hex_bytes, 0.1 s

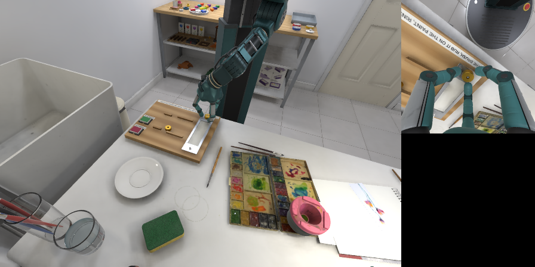R 55 497 587, 0 100 1, 96 0 -26, 33, tips 0 -25 152, 21 12 153, -22 12 152. Base. Camera 539, 4 72 69, 100 -5 0

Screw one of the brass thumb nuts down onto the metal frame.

7FD8077FE7F87FF5F0C71800800800800800800800800800800800800
